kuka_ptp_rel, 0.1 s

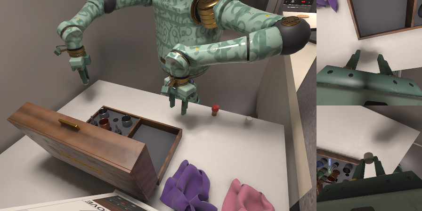R joints 98 -7 -111 44 -100 92 -138, 567 17 157, 1 -1 -100, -36 -93 1, 27. L joints 68 92 -83 137 101 -89 87, 282 372 118, 1 0 -100, 24 -97 0, 51. Torso joints 383. Base. Camera 577 824 584, -32 -70 -64, -89 46 -5

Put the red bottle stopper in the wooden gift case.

R: PTP_REL {A1 -0.02, A2 -0.04, A3 -0.01, A4 -0.09, A5 0.01, A6 0.02, A7 -0.05}
R: GRIP(22.2)
L: PTP_REL {A1 -0.40, A2 1.58, A3 -0.33, A4 0.68, A5 -0.74, A6 1.12, A7 -0.73}
